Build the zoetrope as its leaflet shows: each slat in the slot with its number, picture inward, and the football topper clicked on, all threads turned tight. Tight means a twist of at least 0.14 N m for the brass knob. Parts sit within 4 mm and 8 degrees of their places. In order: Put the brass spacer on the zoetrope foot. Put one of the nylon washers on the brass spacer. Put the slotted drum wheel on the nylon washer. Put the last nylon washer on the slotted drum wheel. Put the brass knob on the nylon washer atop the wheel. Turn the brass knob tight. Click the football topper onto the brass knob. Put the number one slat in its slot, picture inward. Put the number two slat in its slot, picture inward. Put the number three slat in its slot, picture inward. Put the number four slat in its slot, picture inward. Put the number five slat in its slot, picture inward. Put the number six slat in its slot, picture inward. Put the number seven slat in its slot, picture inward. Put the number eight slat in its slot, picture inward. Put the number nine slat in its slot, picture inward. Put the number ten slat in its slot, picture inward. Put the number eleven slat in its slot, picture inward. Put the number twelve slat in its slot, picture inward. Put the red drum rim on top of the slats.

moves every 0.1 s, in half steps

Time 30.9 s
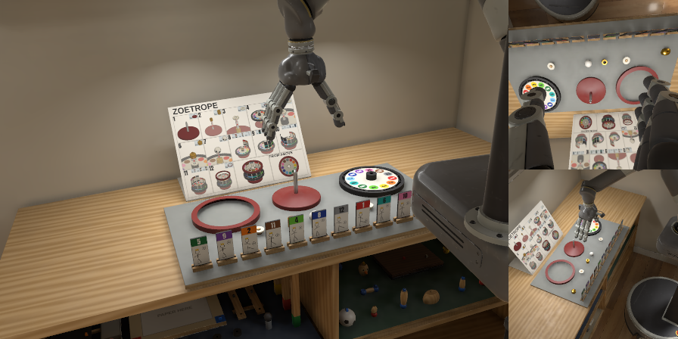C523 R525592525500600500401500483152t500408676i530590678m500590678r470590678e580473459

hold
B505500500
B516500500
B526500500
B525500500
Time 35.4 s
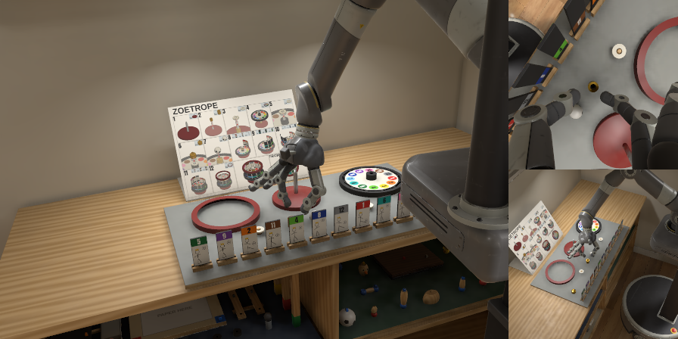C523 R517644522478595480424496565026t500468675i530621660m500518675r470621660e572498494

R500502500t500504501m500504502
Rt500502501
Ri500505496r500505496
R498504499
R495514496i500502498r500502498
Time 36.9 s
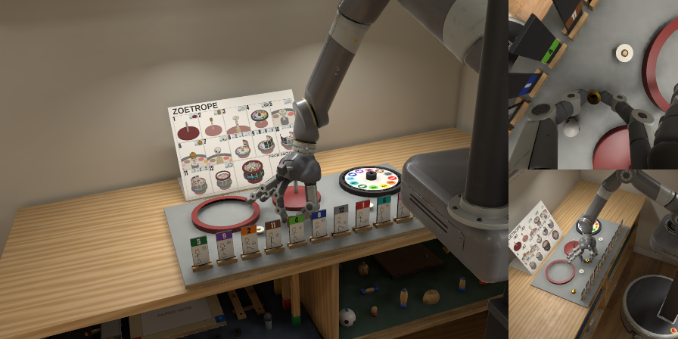C523 R515654520478595480424496565018t500479676i530625657m500520678r470625657e569504497

Rt500507497i500494505m500489495r500494505
R502496501t500510496i500493506m500486494r500493506
R505482504i500492506r500492506
R509470505i500492506r500492506
R509466505i500492506r500492506
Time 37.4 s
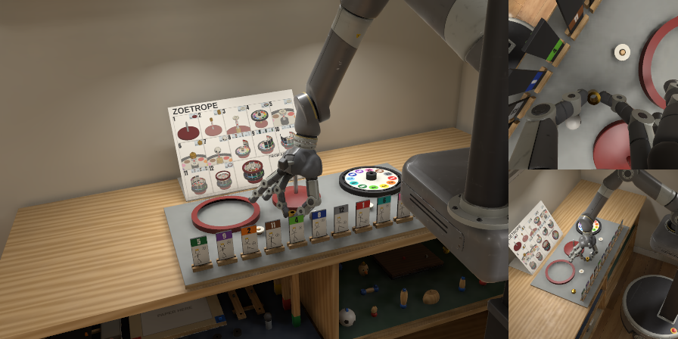C523 R516649520478595480424496565015t500480675i530614665m500519677r470614665e570502496

R508466507i500492505r500492505
R506464505i500492505r500492505
R505452504i500492505r500492505
R503432503i500492505r500492505
R504418514i500492504r500492504
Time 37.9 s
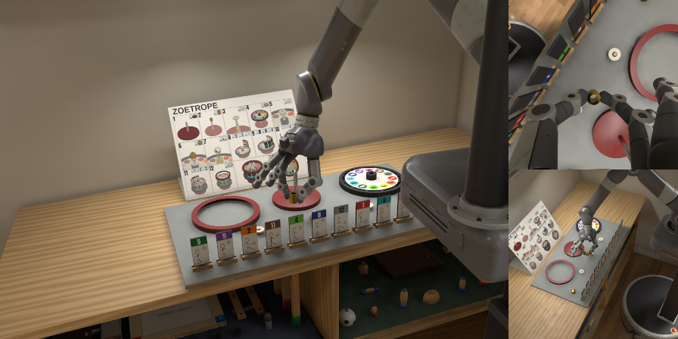C523 R517635522477595480424495565015t500480675i530602673m500519677r470602673e574493491

R506416542e511466472
R508432573i500495502r500495502
R508466600
R512494614
R512502608
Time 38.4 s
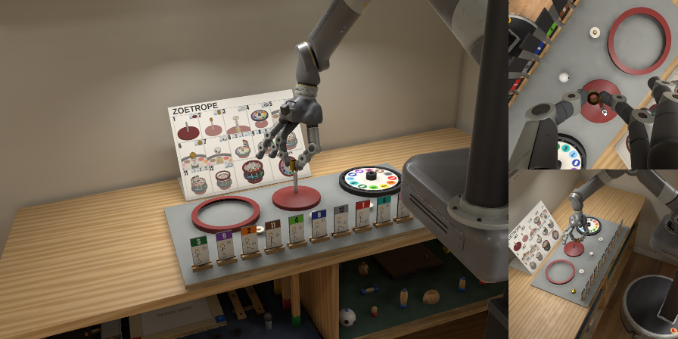C523 R520623546478595480424496565015t500480675i530596676m500519677r470596676e576494493

R509504590
R507512559
R503516530
R502508510
hold
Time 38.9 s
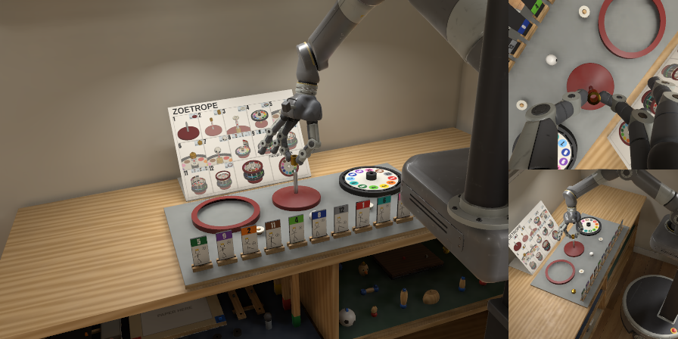C523 R521625557478595480424496565015t500480675i530596676m500519677r470596676e576504500

R500500500
hold
R498502499
R501508496
R501514496
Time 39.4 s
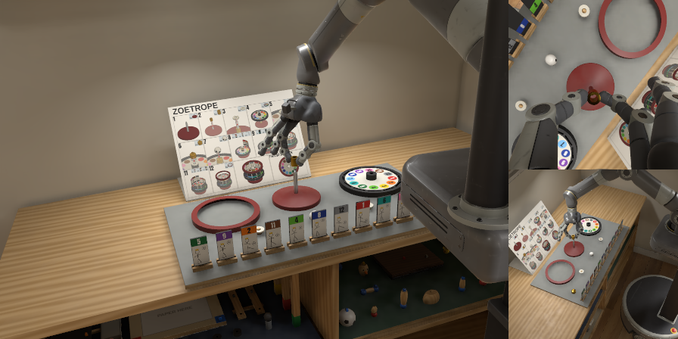C523 R521627557478595480424496565015t500480675i530596676m500519677r470596676e576504500

R500516497
R501516498
R501516498
R500516500
R500516500
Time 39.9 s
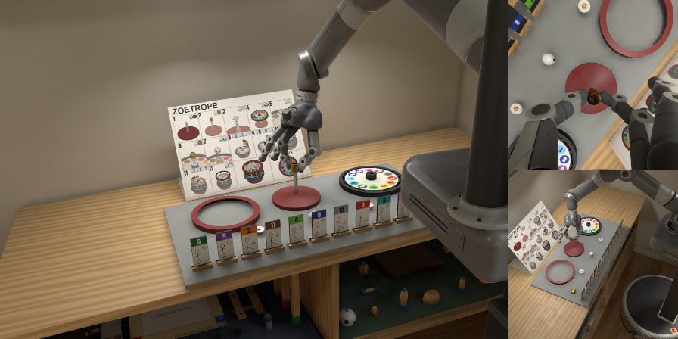C523 R521632557478595480424496565015t500480675i530596676m500519677r470596676e575506501

R500512500
R502506501
hold
hold
R500514500
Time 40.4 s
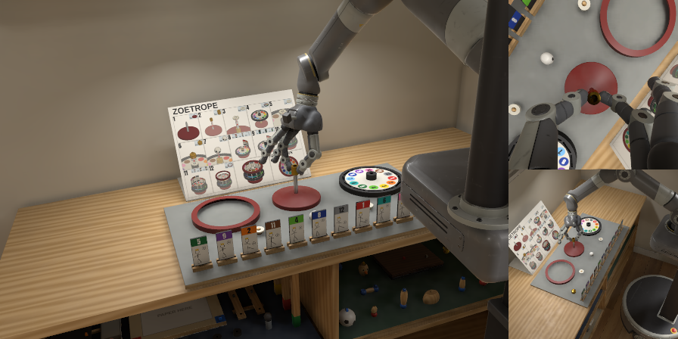C523 R521633557478595480424496565015t500480675i530596676m500519677r470596676e575508502

R500532500
R500544500
R501548498
R501544498
R500538500
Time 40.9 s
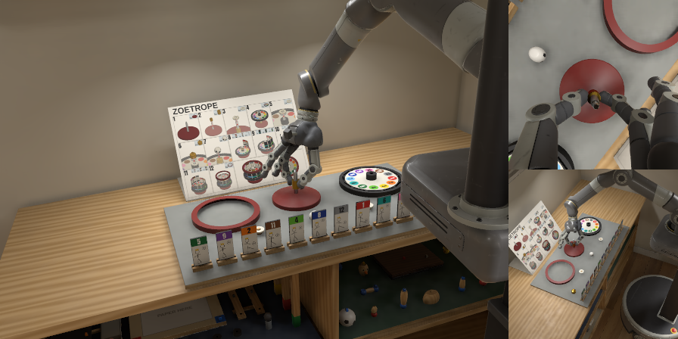C523 R521645557478595480424496565015t500480675i530596676m500519677r470596676e574515505

R500524500
R500512500t500507498i500499501m500490497r500499501
Rt500502499i500499500m500496499r500499500
R501502498t500499500i500500499m500501500r500500499
Rt500498500i500501500m500502500r500501500
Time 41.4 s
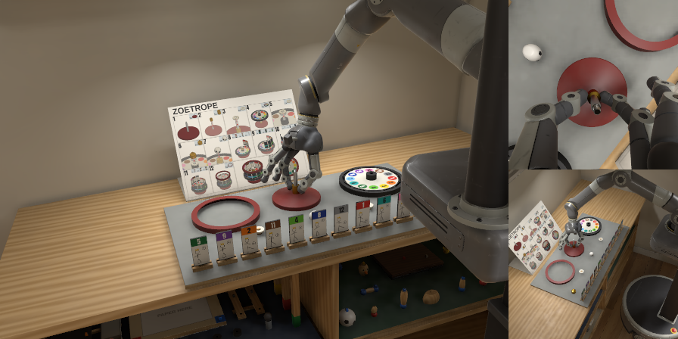C523 R521648557478595480424496565018t500479676i530595676m500520678r470595676e574517506

Rt500497500i500501500m500503500r500501500
Rt500496500m500504500
Rt500494500i500513493m500505500r500513493
R500500500i500517490m500503500r500517490
R500498500i500520488r500520488
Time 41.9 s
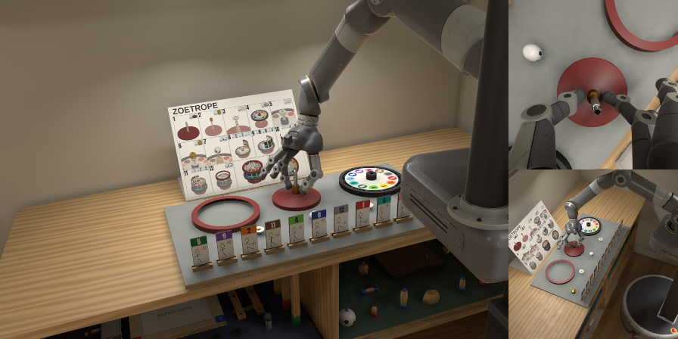C523 R521648557478595480424496565029t500473676i530609669m500525678r470609669e574517506

R500486500t500498500i500516489r500516489
R500472500i500511491r500511491
R500458500i500506494r500506494
R500450500i500504496r500504496
R500442500i500503497r500503497
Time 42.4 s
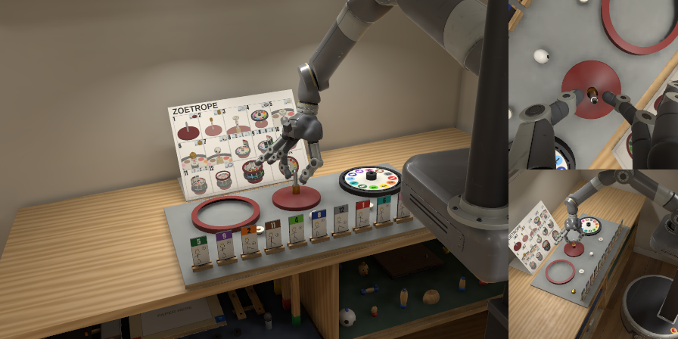C523 R521638557477595480424496565030t500472676i530620662m500525678r470620662e575511504

R501438498i500503497r500503497
R500448500
R500466500i500503497r500503497
R500484500i500503497r500503497
hold
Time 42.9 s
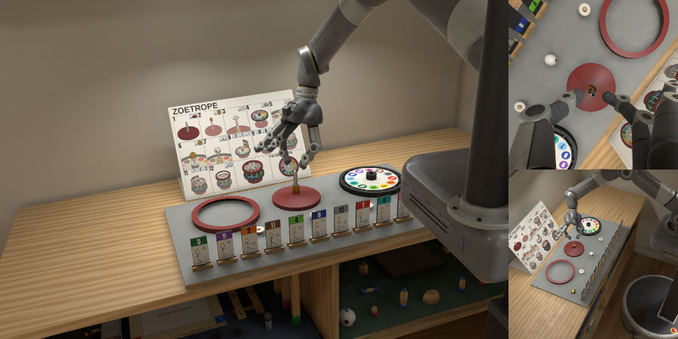C523 R521628556478595480424496565030t500472676i530616664m500525678r470616664e576504500

Ri500505496
Rr500506495
Rt500499500i500507494m500501500r500507494
Rt500491503i500507494m500510503
Rt500470507m500530506
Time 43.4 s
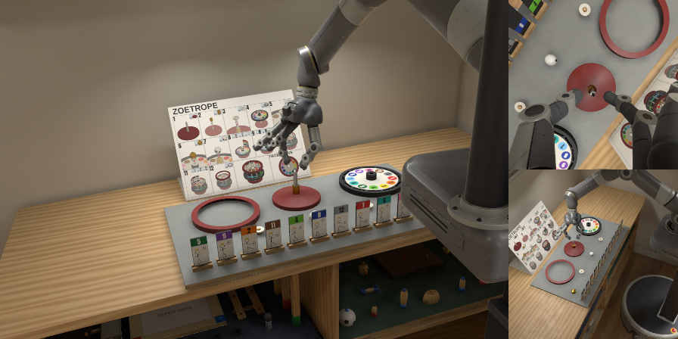C523 R521628556478595480424496565040t500468677i530622659m500531680r470618663e576504500

Rt500450504i500504496m500551503r500505496
Rt500446498i500502498m500553497
Rt500461494m500537494r500505496
Rt500478494i500503497r500504496
Rt500489496m500506498
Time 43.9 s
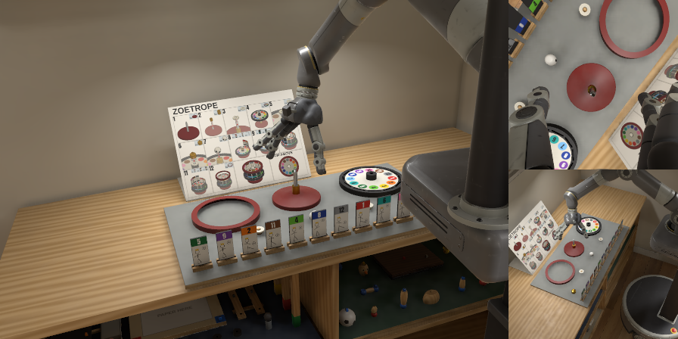C523 R521628556478595480424496565152t500410677i530623659m500590679r470623658e576504500

Rt500495498
R503498500t500502499i500502498m500496500
R512494495501494498500t500512500m500488500
R525492490503486497500
R539494483505480494500t500510499m500490499
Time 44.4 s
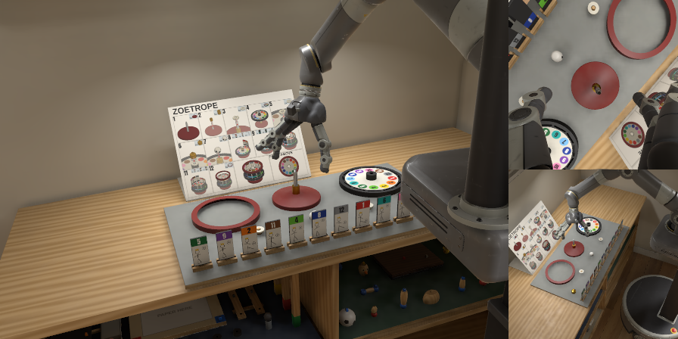C523 R525627555481596480420496559137t500419677i530622660m500579679r470624657e577503499

R548498478508474494500t500507499m500490499
R551498475508472494500t500507499m500489499
R552498477508472494500t500506500m500488500
R552500477508472494500t500507499m500488500
R552500477508472494500t500507499m500487500
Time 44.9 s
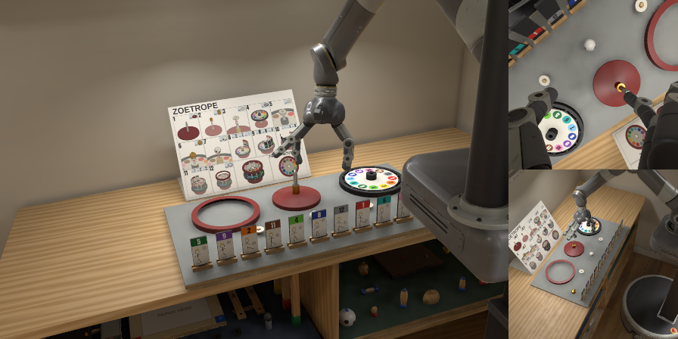C523 R540627549491598485406497535109t500429676i530622660m500561678r470624657e582494495

R552500477508472494500t500508499m500488500
R551500475507474495500t500508500m500488500
R551500475507474495500t500509500m500488495
R552500477510472495500t500510500m500488490
R554504475510472498500t500510500m500487483
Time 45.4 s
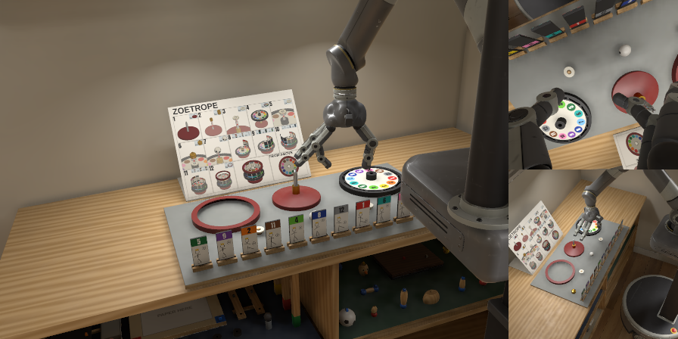C523 R555627542497600492400498509077t500440676i530622660m500541671r470624657e587486489

R552508477508474497500t500510500m500488487
R550518480508474497500t500510500m500489493
R544528480507476498500t500512493m500495498
R536538483506482500500t500512488m500494499
R529548488506486500500t500512484
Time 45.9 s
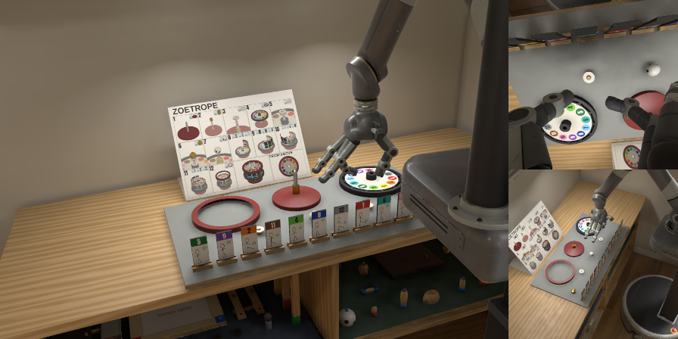C523 R567635537500600498401499487046t500458668i530622660m500528660r470624657e592484487

R518554492504492498500t500512488
R510554495503496500500t500509493m500499500
R503548497t500507497
R501538498t500502501
R500520500t500498503i500501499m500491496r500497503
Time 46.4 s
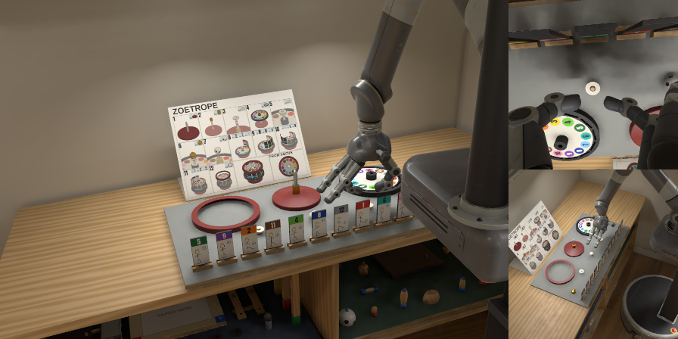C523 R569647536500600500401500484034t500469658i530622660m500526660r470624657e590491494

Rt500502500i500504496m500499500r500501500
R500500500t500503499m500502501
Rr500501499
R500502500
R500512500m500501500
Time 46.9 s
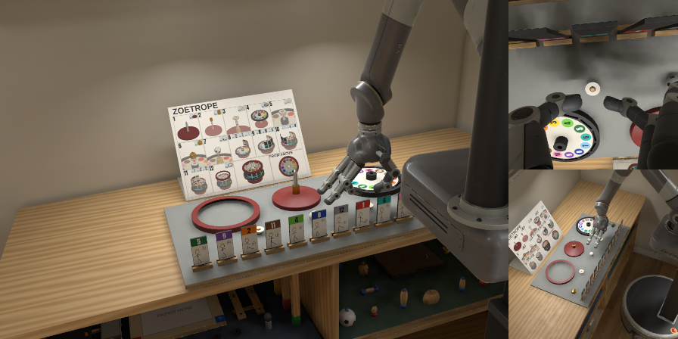C523 R569648536500600500401500484032t500471658i530621660m500526660r470623659e590491494

R500524500r500502498
R500530500r500503497
R500532500
R500528500
R500522500t500504500i500504497m500496500r500502498
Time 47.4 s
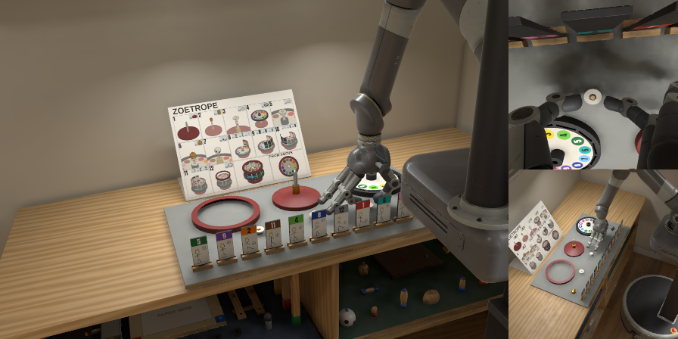C523 R569656536500600500401500484032t500471658i530621660m500526660r470622659e588497499

R500514500t500507500m500493500
R500506500t500502500i500502498m500497499r500501499
R500502500t500501500i500501499m500498500r500503497
Rt500503500
Ri500501499m500500501
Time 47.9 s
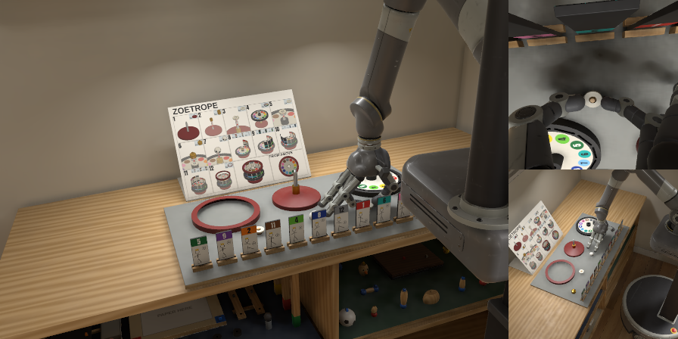C523 R569658536500600500401500484022t500476658i530624657m500522660r470621660e588499500

Rt500501500
R500498500t500500499i500499501m500497499r500503497
R500486500t500501498i500494505m500494497r500500499
R500472500i500493506r500498502e499478483
R500450500t500503499i500492506m500495498r500497502
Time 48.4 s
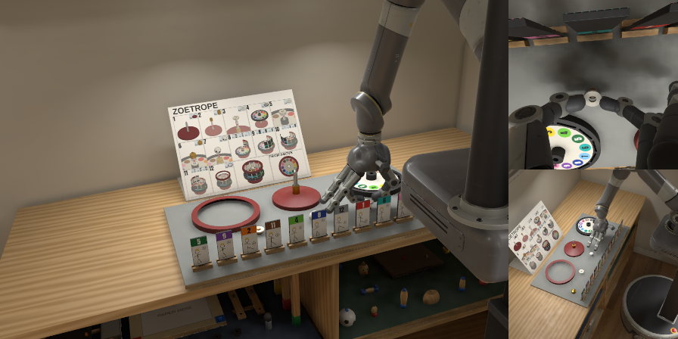C523 R569653536500600500401500484020t500476657i530619662m500520659r470617664e588496498

R498432499i500492506m500494498r500497502
R496410502t500505498i500492506r500496503
R483398507i500492505m500493498r500497502
R450414520t500506498i500492505m500493497r500499501
R419442535i500492505m500492497r500499500
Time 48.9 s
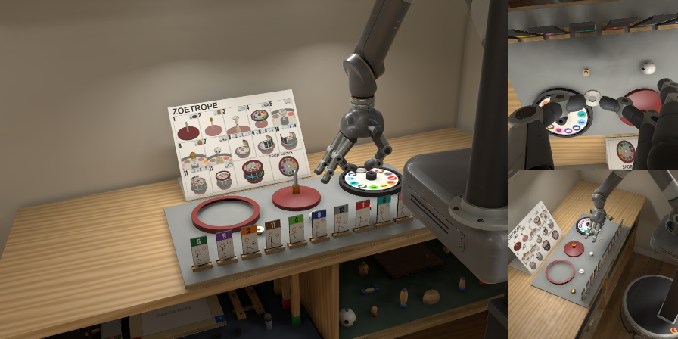C523 R561630539499600501401500484020t500477658i530607670m500520660r470608670e590482486

R398472544i500492505
R393492547i500492505r500501499
R391500546
R392502544
R399502542
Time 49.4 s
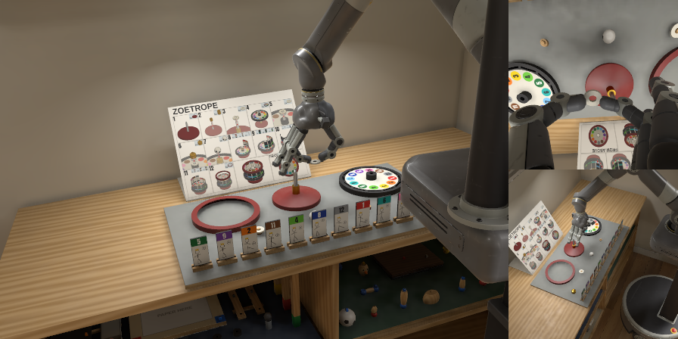C523 R531628552500600499401500484020t500477658i530598675m500520660r470604673e576492491

R412502537
R442512527
R471522512
R492516503
hold
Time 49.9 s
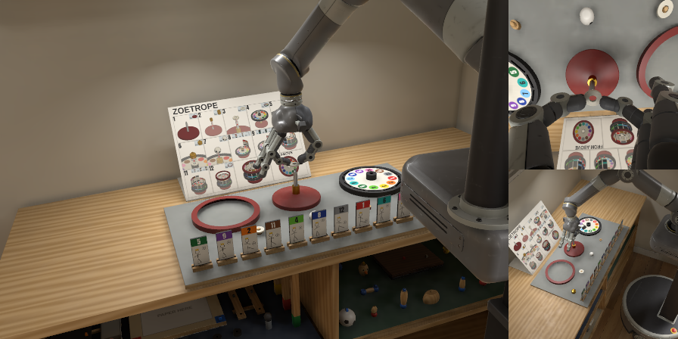C523 R520631556500600500401500484020t500477658i530598676m500520660r470604673e568501495

hold
R503508500505498504500
R504514501509500505500
R504514501507500504500
R500514500
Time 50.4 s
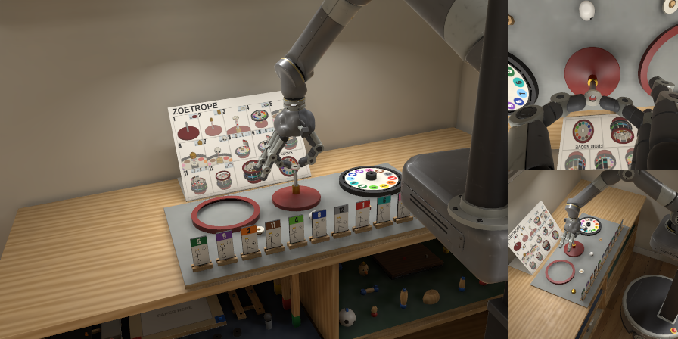C523 R521634557497600504401498483020t500477658i530598676m500520660r470604673e569500494

R500516500502500501500
R500518500
R503516500
R500514500
R500508500
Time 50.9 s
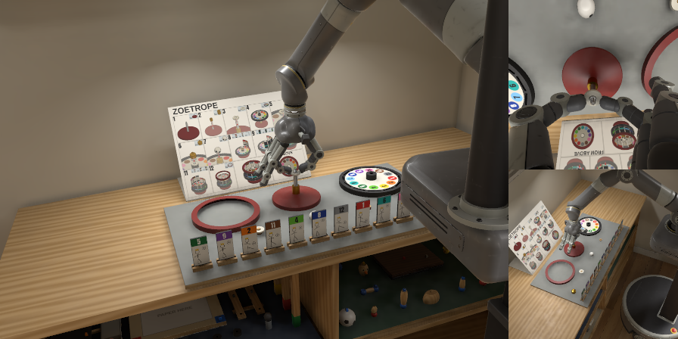C523 R521638557497600505401498483020t500477658i530598676m500520660r470604673e568503496

R500502500
hold
hold
R500514500
R500530500
R500538500
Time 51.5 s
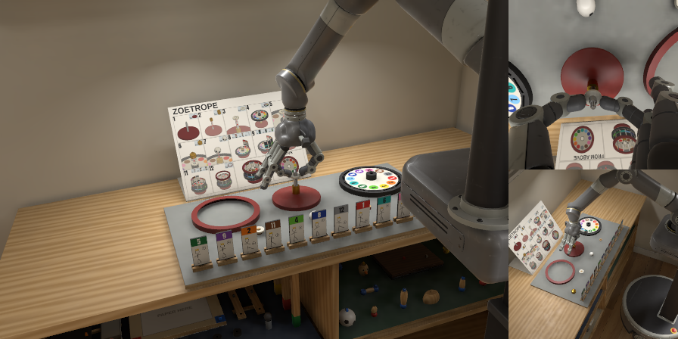C523 R521641557497600505401498483020t500477658i530598676m500520660r470604673e568505497

R500534500
R500522500
R501512498t500504498i500500499m500493497r500504498
Rt500501499i500500499m500498499r500501499
R500502500t500499500i500501500m500501500r500500499
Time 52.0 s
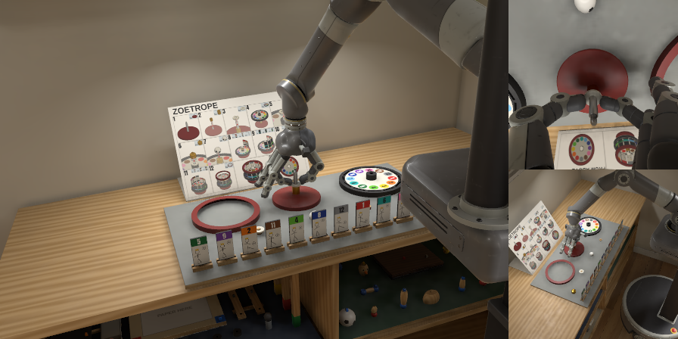C523 R521647557497600505401498483020t500477658i530597675m500520660r470605672e567508498

R500502500t500498500i500501500m500502500r500499501
Rt500496500m500504500
Rt500495500i500510494m500506500r500508495
Ri500515491r500513491
Ri500520487r500514489
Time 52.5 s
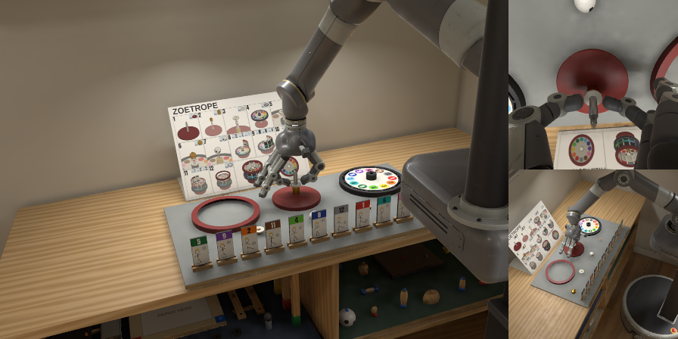C523 R521647557497600505401498483029t500473658i530607671m500525660r470611669e566509498

R500498500i500514490r500512490
R500486500i500510492r500505496
R500472500i500505495r500504497
R500460500i500505496r500505496
R500454500i500505496r500505495
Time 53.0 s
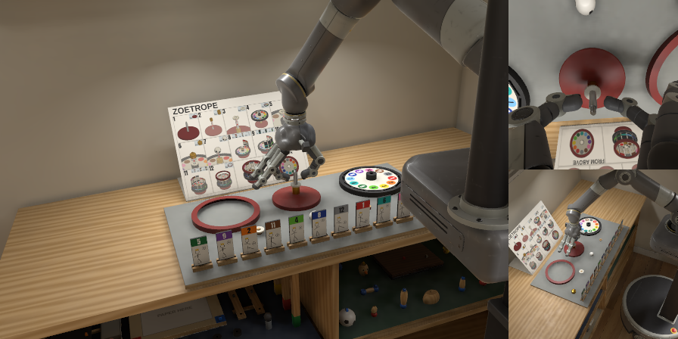C523 R521642557497600505401498483032t500471658i530620661m500526660r470620661e568505497

R500444500r500505496
R501440498r500504496
R500450500
R502468501r500505496
R502486501
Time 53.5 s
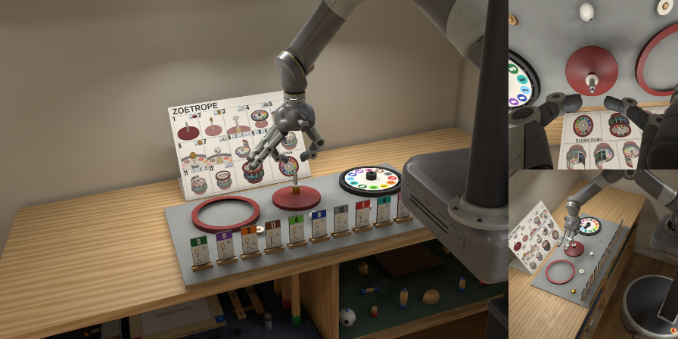C523 R521628557497600505401498483032t500471658i530625657m500526660r470622660e570497493

hold
R500498500r500501499
hold
R500500500
Rt500493508m500507507
Rt500475518m500527517
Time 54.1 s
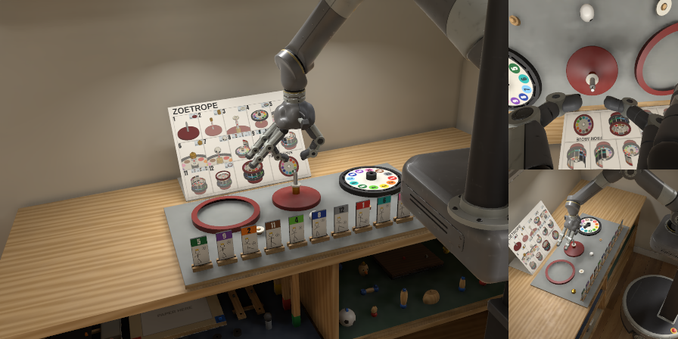C523 R521628557497600505401498483035t500470660i530625657m500528662r470625657e570497492

Rt500452519m500549518
Rt500447510m500554509
Rt500459501
Rt500477497m500518498
hold
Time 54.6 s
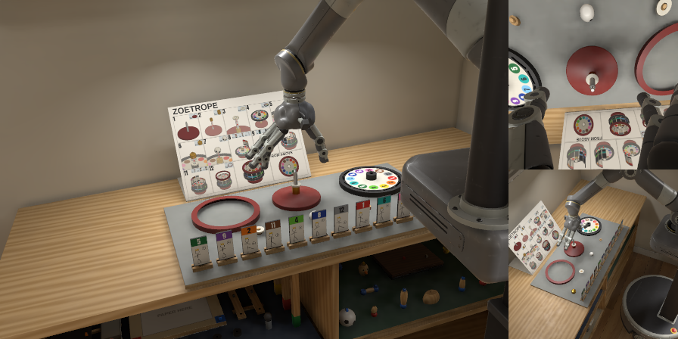C523 R521628557497600505401498483152t500410677i530625657m500589678r470625657e570497492

hold
R510490504t500503500m500496500
R523482507t500512500m500488500
R546486514
R562496520497500500500t500510499m500490499
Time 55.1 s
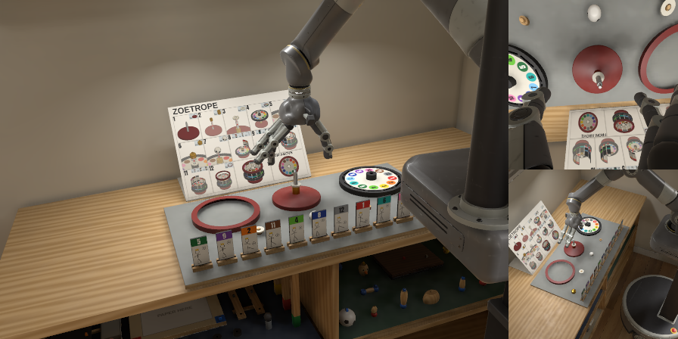C523 R526625558497600505401498483140t500417677i530625657m500580679r470625657e574495492

R570500524t500508499m500490499
R571500522497500500500t500507500m500489500
R571498522t500506500m500488500e533494508
R571500522t500507500m500488500
R571500522497500500500t500507500m500488500
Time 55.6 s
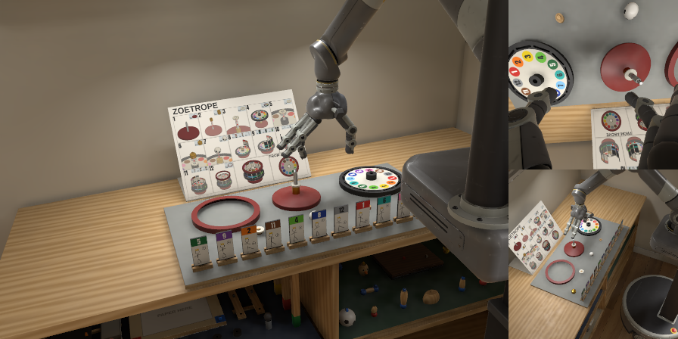C523 R546625565497600503401497483113t500427676i530625657m500564678r470625657e584494495

R571500522t500508499m500488500
R571500522t500508499m500488500
R571500522497500500500t500508500m500488500
R570502524t500509500m500488500
R570504524t500510500m500488500
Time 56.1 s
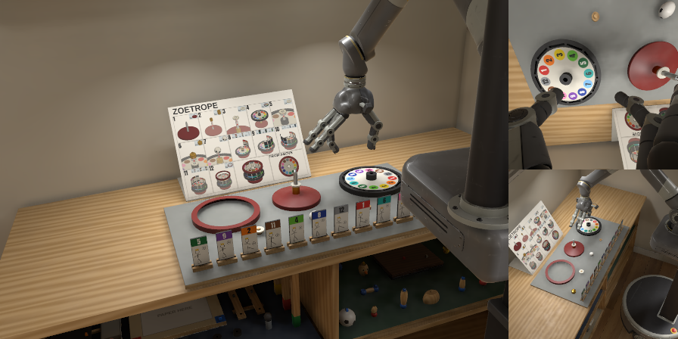C523 R566625571496600501402496483084t500438676i530625657m500546678r470625657e595495498

R567514521498500499500t500510500m500488500
R561528518t500510500m500495500
R547548517t500511500m500495500
R531558511t500511500m500496500
R516552503t500512500
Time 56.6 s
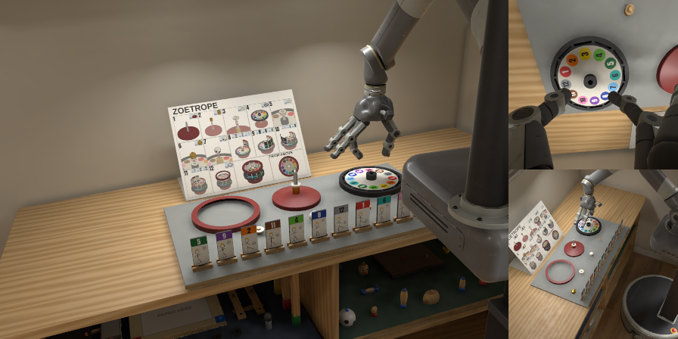C523 R580635575496600500402496483058t500453676i530625657m500535678r470625657e602502504

R504536501500500500500t500512500
R500518500t500504499i500499501m500493498r500499501
Rt500513497i500496504m500477493r500495504
Rt500503499i500499500m500498499r500499500
Rt500502500i500501499m500508502r500501499
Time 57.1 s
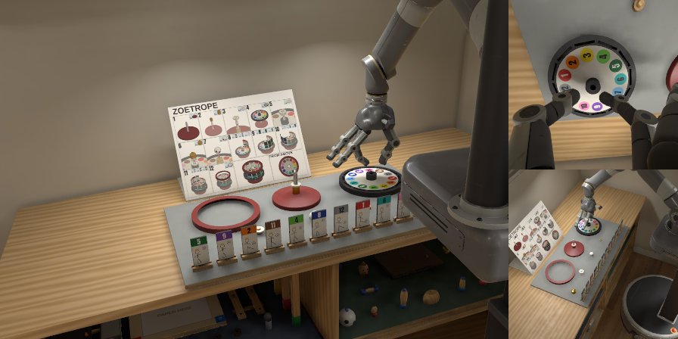C523 R581640576496600499402496483029t500467675i530622659m500519674r470621659e602505505

R499502502
R497512500t500499501i500503497m500507502
R498524499i500504497
R498530499
R500532500i500503497
